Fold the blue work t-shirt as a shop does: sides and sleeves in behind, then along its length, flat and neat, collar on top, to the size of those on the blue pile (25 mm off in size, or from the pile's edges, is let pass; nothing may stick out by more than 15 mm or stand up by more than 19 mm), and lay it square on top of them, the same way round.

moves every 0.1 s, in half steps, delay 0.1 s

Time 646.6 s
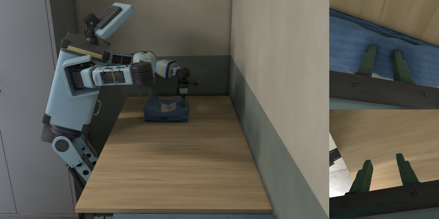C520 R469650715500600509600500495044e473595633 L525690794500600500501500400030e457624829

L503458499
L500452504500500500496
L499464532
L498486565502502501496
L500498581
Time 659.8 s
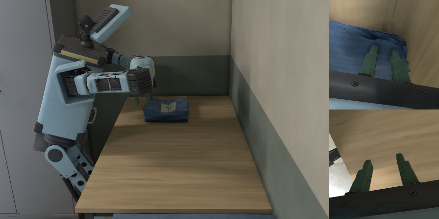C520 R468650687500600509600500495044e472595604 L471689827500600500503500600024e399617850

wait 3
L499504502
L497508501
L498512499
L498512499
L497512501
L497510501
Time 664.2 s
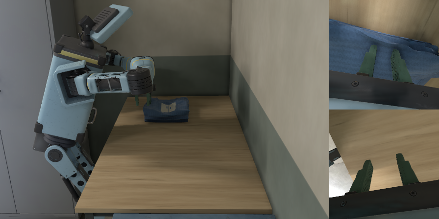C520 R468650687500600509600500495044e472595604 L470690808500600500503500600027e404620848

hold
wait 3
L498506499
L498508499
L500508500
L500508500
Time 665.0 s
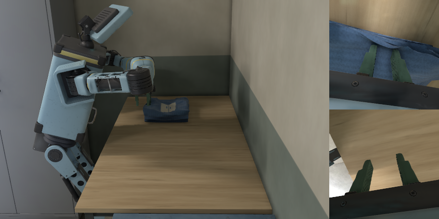C520 R468650687500600509600500495044e472595604 L469691808500600500503500600027e404620848

L499508502
L497508501
hold
L500508500
L500510500
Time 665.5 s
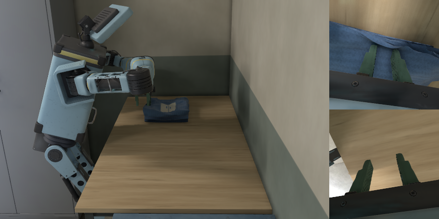C520 R468650687500600509600500495044e472595604 L469692808500600500503500600027e404620848

hold
hold
hold
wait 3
L500486500
L499470502
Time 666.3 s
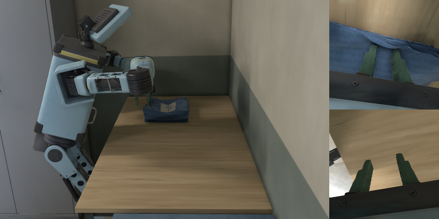C520 R468650687500600509600500495044e472595604 L469692808500600500503500600027e404621848

L500452500
L500444496
L499458473
L498482451
L499494438
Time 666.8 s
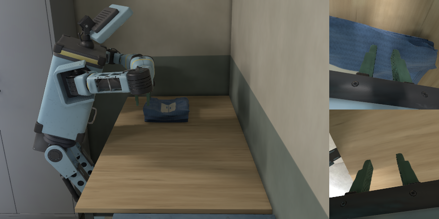C520 R468650687500600509600500495044e472595604 L469681805500600500504500600027e404618848

L499496436499498502500
L499496438
L497500442e538506484
L498514464
L499530487
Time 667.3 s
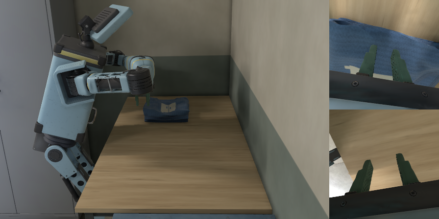C520 R468650687500600509600500495044e472595604 L468680789499600501503499600027e414620844

L498538499
L499536502
L499532502
L500528500
L498516499
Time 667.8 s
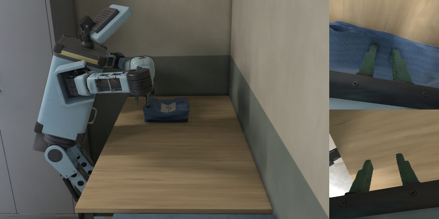C520 R468650687500600509600500495044e472595604 L468689788499600500503500600027e415624843

hold
hold
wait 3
L500502500
L500506500
L500510500
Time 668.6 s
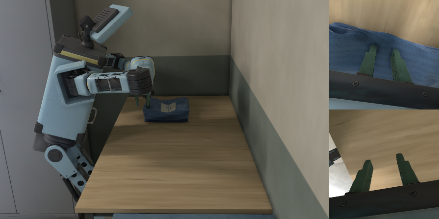C520 R468650687500600509600500495044e472595604 L468691788499600500503500600027e415625843

L500512500
L500510500
L500510500
L500512500
hold
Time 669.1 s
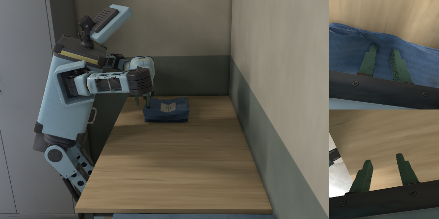C520 R468650687500600509600500495044e472595604 L468692788500600500503500600027e415626843

hold
hold
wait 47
L500488500
L500470500
L500452500
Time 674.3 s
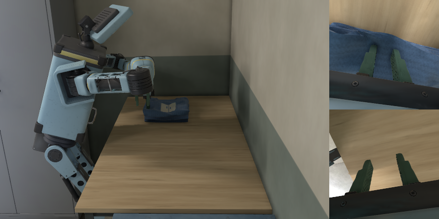C520 R468650687500600509600500495044e472595604 L468690788499600500503500600027e415625843

L498440495500500500497
L497454466
L498480436
L497494422500502500500
L497496427498502499500e549510469
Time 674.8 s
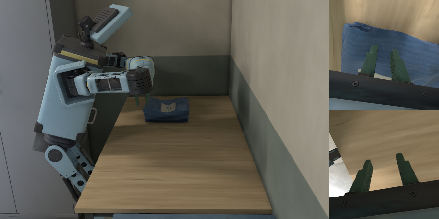C520 R468650687500600509600500495044e472595604 L468680779500600501503499600024e419623841

L496512455e529508480
L498530484499500502497
L499540497499500502497
L500536500
L498532499
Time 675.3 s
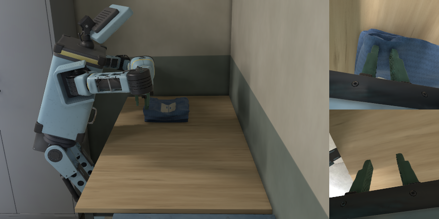C520 R468650687500600509600500495044e472595604 L467686771499600500503500600021e426627836

L499528497
L500518500
hold
L500500500
hold
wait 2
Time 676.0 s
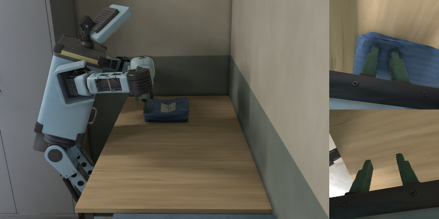C520 R468650687500600509600500495044e472595604 L467690771499600500504500600021e425629836

L500504500
L500508500
L500510500
L500512500
L500512500
hold
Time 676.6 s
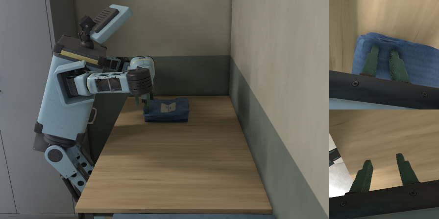C520 R468650687500600509600500495044e472595604 L467692771499600500503500600021e425630836

hold
L500510500
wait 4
L500488500
L500472500
L500454500
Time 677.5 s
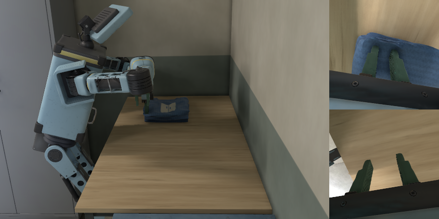C520 R468650687500600509600500495044e472595604 L467691771499600500504500600021e425630836

L502442501
L517456501
L534480502
L543494501
L540496502501500498500
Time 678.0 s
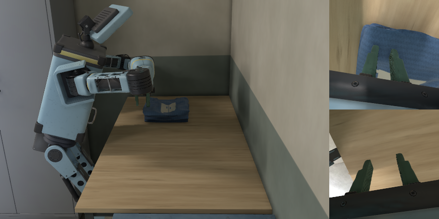C520 R468650687500600509600500495044e472595604 L471681771499600500503500600021e428626835

L523512501
L507530499
L500538500
L500536500
L499532497e498508499
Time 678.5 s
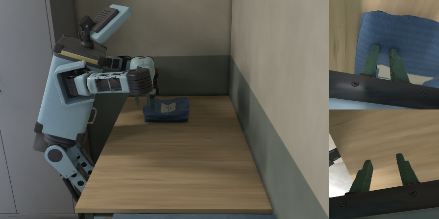C520 R468650687500600509600500495044e472595604 L476685771500600500503500600021e430628833

L499528497e502504496
L500516500
hold
L500502500
hold
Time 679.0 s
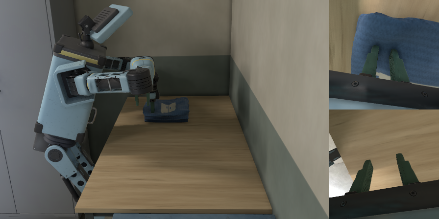C520 R468650687500600509600500495044e472595604 L476691771500600500503500600021e430630833

hold
L500504500
L500508500
L500510500
hold
L498508499
hold
L500508500
L500508500
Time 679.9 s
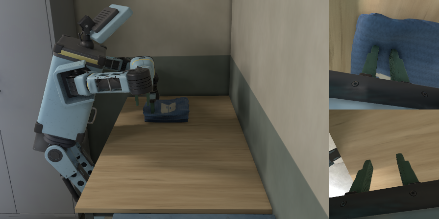C520 R468650687500600509600500495044e472595604 L476692771500600500503500600021e429630833

L498510499
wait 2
L500488500
L500472500
L500456500
L501442503500500500515
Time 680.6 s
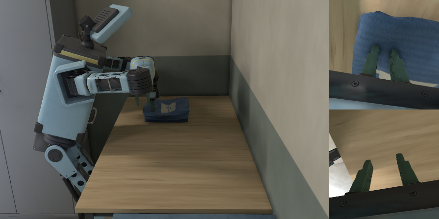C520 R468650687500600509600500495044e472595604 L476688771500600500504500600021e430629833

L508436517500500504500
L516440533501500507522
L522440540499500508500
L521438542499500508516
L519438541500500509500
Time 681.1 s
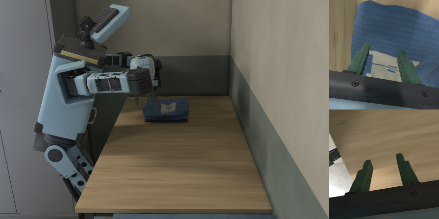C520 R468650687500600509600500495044e472595604 L480671778495600500504501600058e430622835

L520438539501500507515e505464502
L522438540501500507500
L521440542500500509516
L521440542500500509500e508466497
L520440539501500507516e508452497
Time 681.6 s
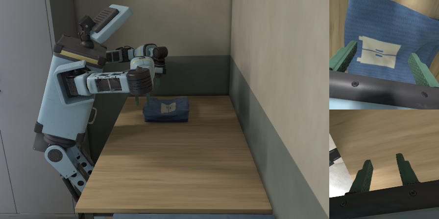C520 R468650687500600509600500495044e472595604 L485654789487599500503501600096e431613836

L520438539501500507500e509442495
L519444537501500507500e507444494
L512464523500500504500e504462495
L503488508
hold
